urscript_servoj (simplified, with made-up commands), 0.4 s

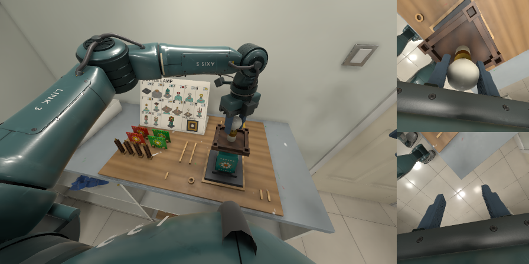R joints 107 73 -79 108 -75 114 -23, 379 -361 364, 0 1 -100, 88 -47 0, 63. L joints 104 7 -96 78 -75 88 111, 469 -31 271, 0 0 -100, 65 -76 0, 43. Torso joints 414. Base. Head 12 43. Camera 110 17 567, 72 15 -68, 21 -98 0
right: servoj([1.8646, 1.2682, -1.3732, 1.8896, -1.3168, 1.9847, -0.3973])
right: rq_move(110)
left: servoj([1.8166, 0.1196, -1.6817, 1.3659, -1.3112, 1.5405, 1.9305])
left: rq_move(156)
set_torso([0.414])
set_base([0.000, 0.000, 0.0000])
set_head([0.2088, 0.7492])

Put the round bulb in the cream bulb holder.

left: servoj([1.7809, 0.1255, -1.6338, 1.3777, -1.3674, 1.5704, 1.1681])
left: rq_move(179)
set_base([0.000, 0.000, 0.0002])
